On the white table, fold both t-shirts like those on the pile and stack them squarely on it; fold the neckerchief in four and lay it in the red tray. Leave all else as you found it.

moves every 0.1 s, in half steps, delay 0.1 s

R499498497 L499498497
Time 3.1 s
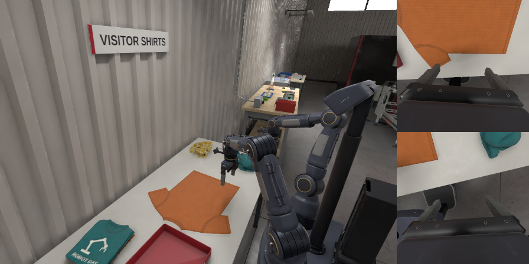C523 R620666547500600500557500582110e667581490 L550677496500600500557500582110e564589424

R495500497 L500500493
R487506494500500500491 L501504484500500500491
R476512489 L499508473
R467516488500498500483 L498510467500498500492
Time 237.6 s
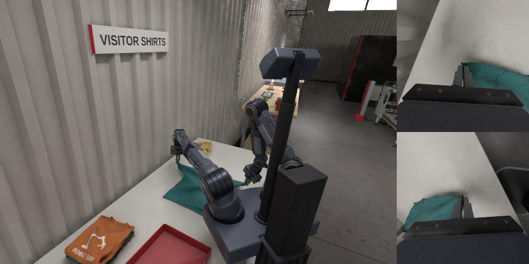C523 R586707530481594529551534421005e580575506 L471707587494600500600506506002e499642513

R498472489498500499500 L499470487
R496468488 L497464483499500502500
R496462485497500501500 L499460483
R497458483497500501500 L498456482497498501500
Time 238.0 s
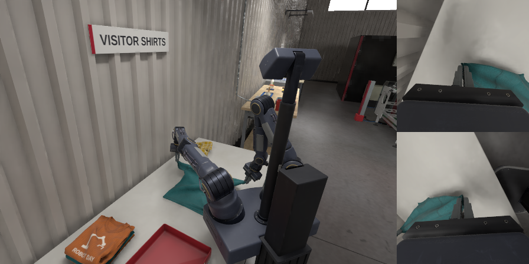C523 R585701528482594528552533421005e589567500 L471701585492600499600508505002e491633509

R495454482496500499500 L496452481
R493454481496500499500 L496450478499500502500
R490452479 L494448477499500502500e474468481
R491452477497500501500 L492448476497500501500
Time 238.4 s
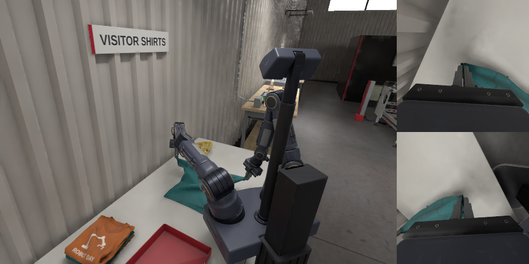C523 R584691524482595525552531420005e605559491 L469691581492600498599509506002e485624505

R491454477496500499500 L492452476497500501500
R493454478496502499500 L492452476496500502500
R492454476494500501500 L492454476496500502500
R491452474493500500500 L493452474496500502500
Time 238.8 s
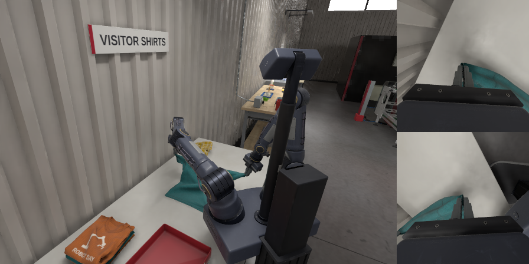C523 R582681520482596522551529419005e622555483 L468681577491599495599509506002e482617501

R489454473493500500500e579500493 L492452473496500502500
R487454472493500500500 L490452472496500502500
R489454473494500501500 L488454471496500502500
R488454471494500501500 L487456470495500504500
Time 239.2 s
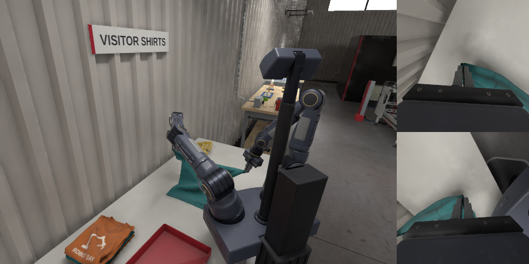C523 R579672514481597517551525418005e638556481 L466671571490599493599511505002e480610497

R488456468493500500500 L487456470495500504500
R487456470492500502500 L487454470494500501500
R487456470492500502500 L488454471494500501500
R487456470493498500500 L488454471495500504500
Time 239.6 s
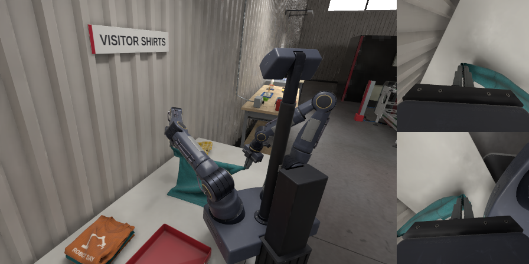C523 R576662508480597513551521417005e648558481 L462662565488599489599512505002e479605493

R487456470493498500500 L489456469495500504500
R487458470493500500500 L488456468496500502500
R487458470493500500500 L487456470496500502500
R487456470494500501500 L488456471496500502500e496486488
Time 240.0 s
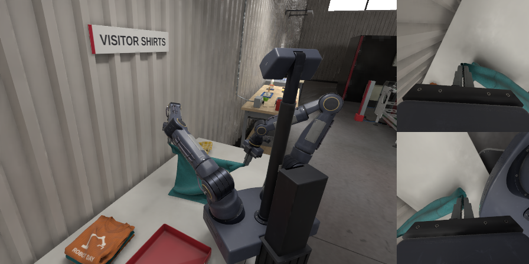C523 R573653502480598507551517416005e653560481 L460653559486598486599515504002e479599489

R488456471493500503500 L488456471496500502500e496486488
R488458471493500500500 L488456471496500502500e499484487
R487458470493500500500 L488454468495500504500
R487458470493498500500 L488456468
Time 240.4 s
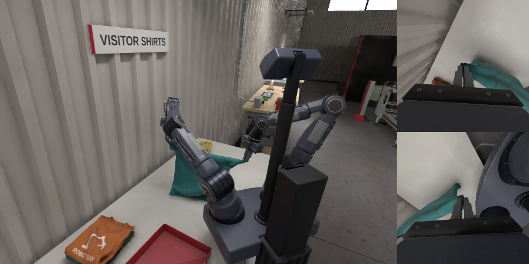C523 R570643496480598503551513415005e655561482 L457643553484597483599516504002e478596486

R488458471493498503500 L488456471496500502500
R488458471494500501500 L488458471494500501500
R488458471493500500500 L490458472493500503500
R487460470493500500500 L488458471
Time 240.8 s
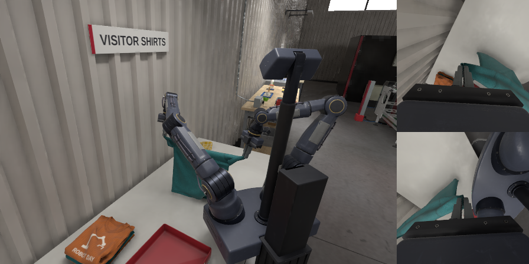C523 R567635490479598498552510415005e656562482 L454635547484597480598517503002e479592483

R488462471494500501500 L488460471496498502500
R490462472494500501500 L488462471496500502500
R489466476494498501500 L491466474496500502500e510480492
R491470477494498501500 L491468477498500503500e510482492
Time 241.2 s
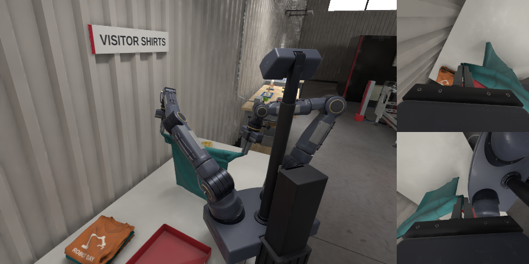C523 R564627485478597494552506415005e655561482 L451627542482596477598519503002e480588480

R494476479496500499500 L493472481498500503500e508488496
R495478482496500499500 L495476482e505490496
R496482488 L497482486497500501500e508492498
R497486491497500501500 L498488489e509494501
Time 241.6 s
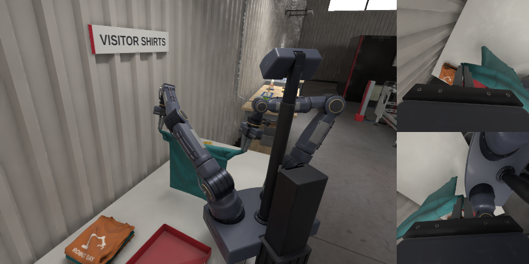C523 R563622481478597491552504415005e653560482 L450622538481595476598520503002e481585479

R500492493 L499492494499500502500
L501494496
hold
hold
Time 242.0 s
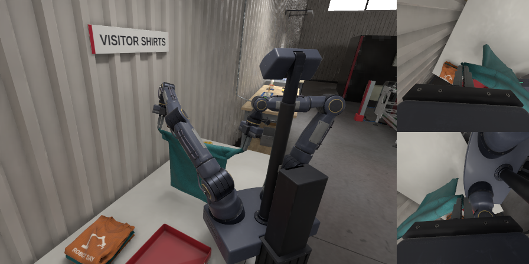C523 R562621480478597490552503415005e653560482 L449620537481595475598521503002e482585479

R501500498
hold
hold
hold
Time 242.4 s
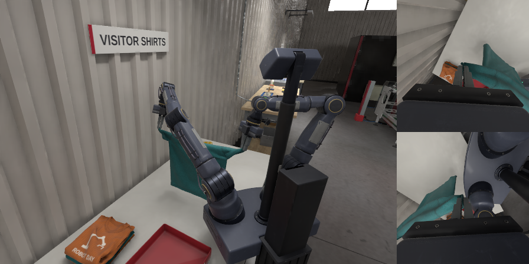C523 R562621480478597490552503415005e653560482 L449620537481595475598521503002e482585479

hold
hold
hold
hold
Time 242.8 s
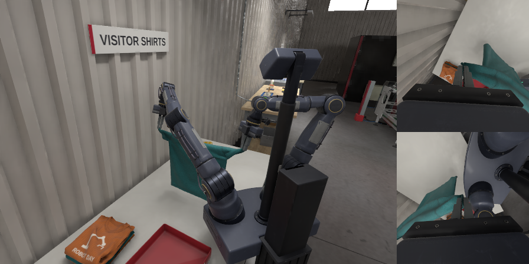C523 R562621480478597490552503415005e653560482 L449620537481595475598521503002e482585479

hold
hold
hold
hold
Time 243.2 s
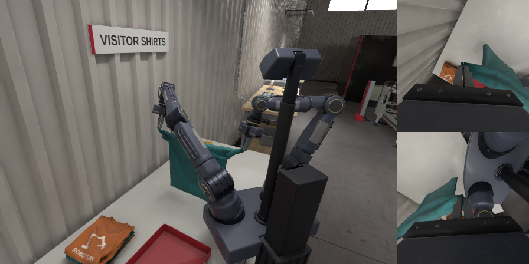C523 R562621480478597490552503415005e653560482 L449620537481595475598521503002e482585479

hold
hold
hold
hold
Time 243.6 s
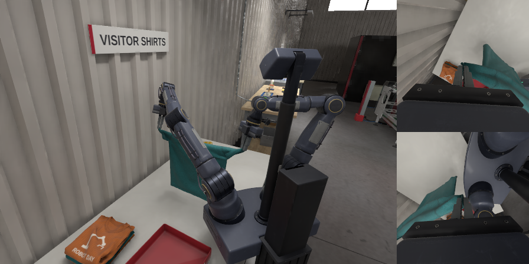C523 R562621480478597490552503415005e653560482 L449620537481595475598521503002e482585479

hold
R502504497 L501504498
R504512498 L501512498
R504518498502500501500 L503518499
R504522498 L503522499503500499500
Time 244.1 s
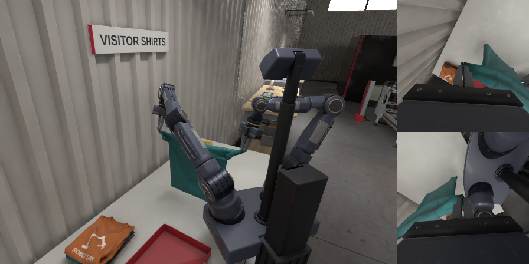C523 R562623480478597490552503415005e653560482 L449623537481595475598521503002e481585478

R506528499 L504528501
R506534502501498498500 L503532502
R507538504 L507536504
R507538507503500499500 L506538506503500499500
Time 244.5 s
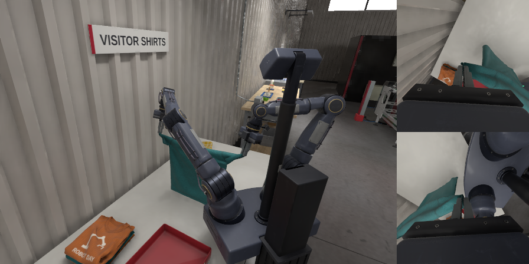C523 R563630481479597491553504415005e653560482 L450630538481595476598520503002e479585477

R511538512504500501500 L508538510504500498500
R513536516507500500500 L510536514505500496500
R516534523508500498500 L516534523507502497500
R517532528508500498500 L517530528508500498500
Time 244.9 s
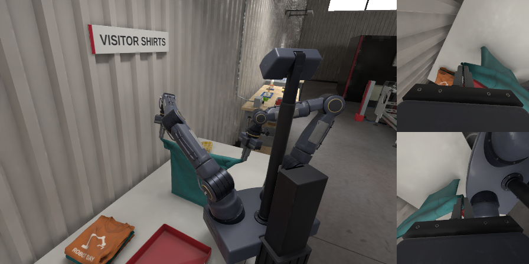C523 R565638485479598495553507416005e653560482 L452638541483596479598518503002e478587477

R518532531510502499500 L519530532508500498500
R518530531510502499500 L517530533507500497500
R519530532510500499500 L518530534507500497500
R518528531508500498500 L518528531507500500500
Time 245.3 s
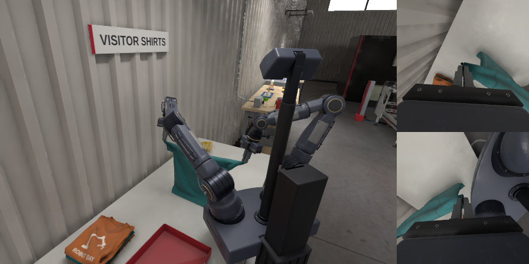C523 R569645492480598502553513416005e654561482 L455645549485598484599516504002e478590481

R518528531508500498500 L518528531509502501500
R518528531508500498500 L518526531507502500500
R519528532508500498500 L518526531507500500500
R518528534508502498500 L518526531507500500500
